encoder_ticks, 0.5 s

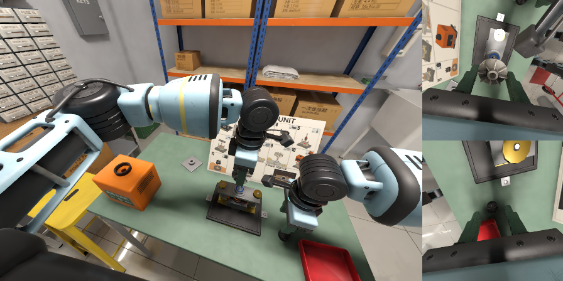R joints 121 42 -107 124 87 -77 -3, 396 -164 901, 0 0 -100, 100 -10 0, 48. L joints 124 10 -92 93 99 -89 -14, 456 -20 1005, 0 1 -100, -99 10 0, 55. Torso joints 426. Base. Head 12 40. Camera 187 16 1345, 75 15 -64, 20 -98 0
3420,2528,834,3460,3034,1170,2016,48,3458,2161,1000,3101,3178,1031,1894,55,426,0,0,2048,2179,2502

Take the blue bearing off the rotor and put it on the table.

3493,2367,913,3320,3174,1108,2022,48,3429,2287,975,3141,3142,1047,1807,45,425,0,0,2048,2179,2502
